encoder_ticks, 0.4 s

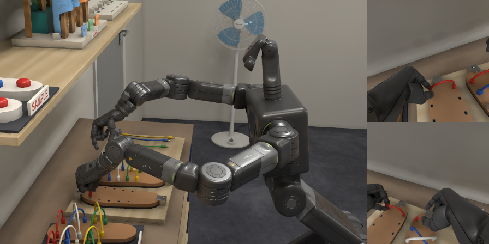R joints 103 13 -81 76 62 -66 85, 649 66 151, 7 46 -88, 99 -15 0, 10, tips 15 29 124, 15 64 125, 7 43 75, -10 41 66, -22 39 59. L joints 91 45 -74 76 79 -58 37, 672 231 77, 0 -35 -94, -100 1 0, 0, tips 15 -38 125, 16 -55 127, 7 -43 74, -10 -40 66, -21 -39 60. Torso joints 193. Base. Camera 469 1746 911, -6 -93 -37, -100 5 3
3219,2199,1123,2909,2756,1299,3013,10,15,29,124,15,64,125,7,43,75,-10,41,66,-22,39,59,3088,2563,1205,2915,2945,1391,2464,0,15,-38,125,16,-55,127,7,-43,74,-10,-40,66,-21,-39,60,193,0,0,2048

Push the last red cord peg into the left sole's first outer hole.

3218,2198,1123,2907,2756,1299,3012,9,15,29,124,15,64,125,6,43,74,-10,41,66,-21,39,59,3074,2564,1204,2912,2943,1403,2459,0,16,-47,123,17,-47,124,7,-43,74,-10,-40,65,-21,-39,59,193,0,0,2048
